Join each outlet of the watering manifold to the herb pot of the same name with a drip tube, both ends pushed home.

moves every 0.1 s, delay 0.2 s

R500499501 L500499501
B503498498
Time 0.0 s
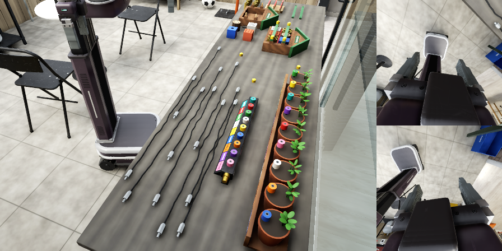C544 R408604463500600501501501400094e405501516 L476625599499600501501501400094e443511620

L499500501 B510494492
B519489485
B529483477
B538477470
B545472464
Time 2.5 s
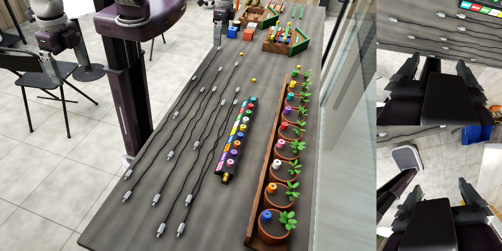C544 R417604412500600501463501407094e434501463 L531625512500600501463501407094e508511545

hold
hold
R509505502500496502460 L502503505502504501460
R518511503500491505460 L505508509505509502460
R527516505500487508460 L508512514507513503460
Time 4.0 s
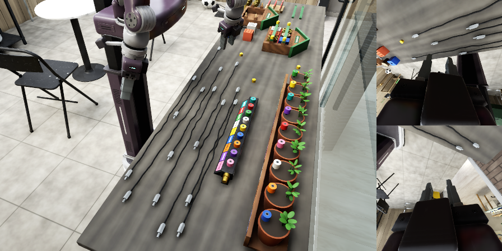C544 R451627418468594489522496402036e458508455 L540641530496594533418515445036e520525537

R539525507496482507500 L511516519509516503500
R540525507496482507500 L511516520509517503500
R540526507496483507500 L512516520509517503500
R541526507495483506500 L511516520509517503500
R541526507494482505500 L511516519508516503500
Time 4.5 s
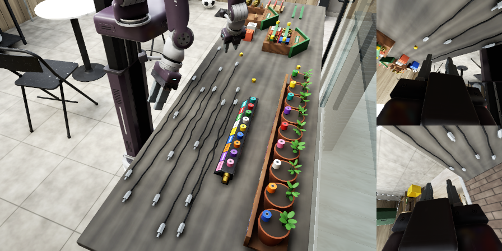C544 R472640422461588472552496415036e479522454 L546650539502587549404515476036e525535533

R542526508494482505500 L511516519508516503500
R542527508494482505500 L512517519509516503500
R543528508494482505500 L512517519509516503500
R542528508494482505500 L512518519508516503500
R535531507494483505500 L510522516508516503500
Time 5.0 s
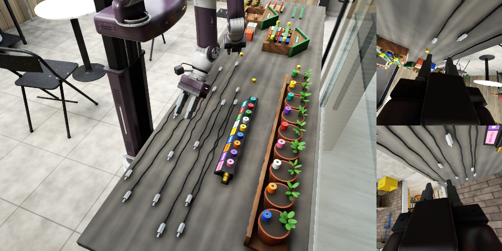C544 R494655426464580451577496437036e499539462 L553659549512579560401509507036e529547531

R526533505495484505500 L507527512508515503500
R516531502496487504500 L504527507506513502500
R507526500498490503500 L502524504504510501500
R501515500499494502500 L500514502502505501500
L498505501501502500500
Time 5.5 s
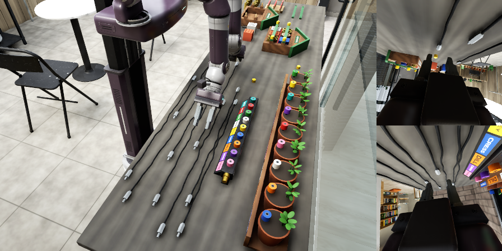C544 R509672428473572436592499460036e511561471 L557672556524572566406501533036e532562529

hold
hold
hold
R500499500
L500499501
hold
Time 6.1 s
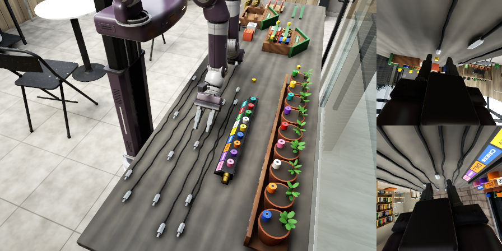C544 R509674428474571434593500464036e512565471 L557674556526571566407500536036e531566528

hold
R493504492500500500483 L503503510499500500489
R488509483 L507507518
R487513481 L508511519
R490514485499500500500 L507512515500500500500
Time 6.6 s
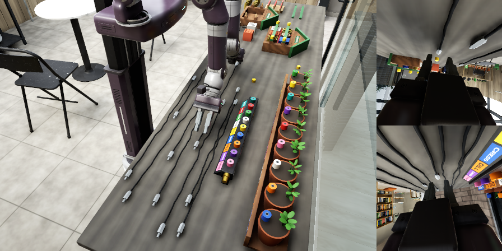C544 R507676426474571435593500464019e511566470 L558675558525571566407500536025e532566529

R493514490 L504513511
R496512495 L502513507
R498507498 L500508504
hold
hold
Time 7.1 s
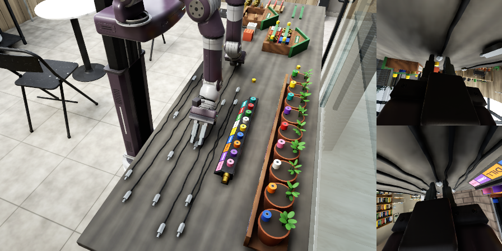C544 R504683419474571434593500463019e508573464 L561682564525571566407500536025e536573533

R500500501500500500481 L500499500500500500475
hold
R499500501
hold
L499499501
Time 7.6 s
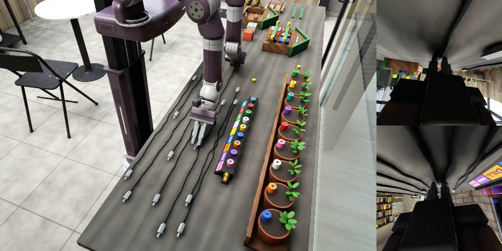C544 R504683419474570434593500463012e508574464 L561682564525571566407500536012e536573534

hold
hold
R500487504502502497500 L498486498497498499500
R501473507504504494500 L497473495493496498500
R502462509505507490500 L497463493490494497500
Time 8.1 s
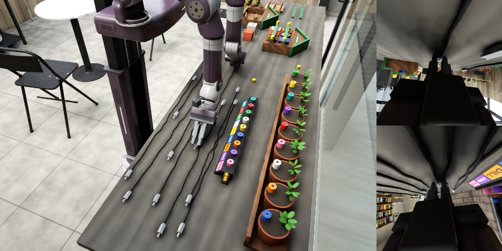C544 R504683420474571434593500463012e508574463 L561682564525571566407500536012e536573534

R503459509506509488500 L497460493488493496500
R504462508506511486500 L499463494487492494500
R504468506505512485500 L501469496488491493500
R504472506504512485500 L503472496489491493500
R505473505504511485500 L503472495488491492500
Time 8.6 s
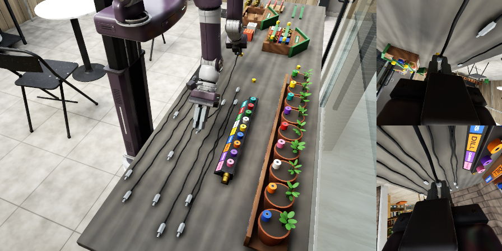C544 R506665423482581445585485449012e503552464 L561664560525581553404515524012e534551538

R504472505505511485500 L502473496488491492500
R503472505505511485500 L502473496488492492500
R503472506505512485500 L502472496488492493500
R504472506504511485500 L502472496488492493500
R505472505504511485500 L502473496488492493500
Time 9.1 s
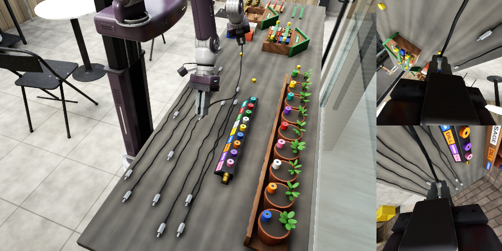C544 R509651426495589454566469432012e493535465 L562649557531587539405532503012e529534546

R505473505505511486500 L502473496489491492500
R505472504505511486500 L503472496489491492500
R504472504504511485500 L503472496488492493500
R505472505504511485500 L502472496488492493500
R505472506505511485500 L502472496488492492500e481482516
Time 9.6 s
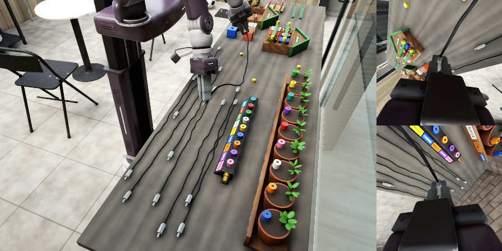C544 R512636428510592461540461417012e482522469 L564635555539589525412544481012e520521555

R507473506505511485500 L505473494487492492500e483484515
R508475506505510485500 L508475492487492493500
R512477508506509485500 L512477488486493494500
R516479510507508484500 L516480483485494495500
R521485514508507484500 L523486476483495496500
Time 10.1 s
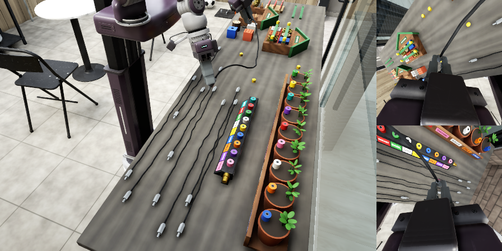C544 R516622431528590466512461409012e471513476 L567621551548587511423548458012e511512564

R526491517509505485500 L529492470482496498500
R530499519509502487500 L535499465482499499500
R532506520508499489500 L538506462482501501500
R533512520508497491500 L539512462484502502500
R532515520507495493500 L539515463485503502500
